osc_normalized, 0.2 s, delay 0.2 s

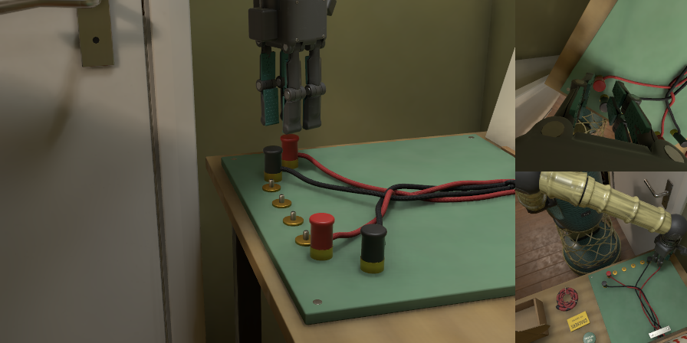R 658 189 73, 0 -2 -100, 26 -96 2, 34. Camera 355 -621 323, 29 89 -36, 95 -31 -2

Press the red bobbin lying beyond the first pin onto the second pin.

[0.000, 0.000, 0.000, 0.000, 0.000, 0.000, 0.39]
